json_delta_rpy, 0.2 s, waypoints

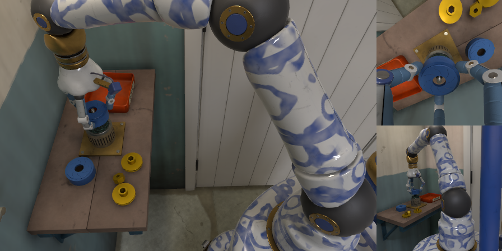R 416 -389 112, 0 0 -100, 98 22 0, 60, tips 0 -37 146, 33 19 146, -33 19 146. Base. Camera 363 114 632, -21 -59 -78, -94 33 1

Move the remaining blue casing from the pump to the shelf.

{"arm": {"position": {"x": 1.0, "y": 2.6, "z": 31.8}, "rotation": {"roll": 0.1, "pitch": 0.1, "yaw": 0.1}, "grip": 0.32, "thumb": {"thumb_x": 0.0, "thumb_y": 14.2, "thumb_z": -4.3}, "index": {"index_x": -17.8, "index_y": -10.2, "index_z": -6.1}, "middle": {"middle_x": 19.1, "middle_y": -11.3, "middle_z": -6.3}}, "base": {"forward": -0.1, "left": 0.1, "turn_left": 0.0}}
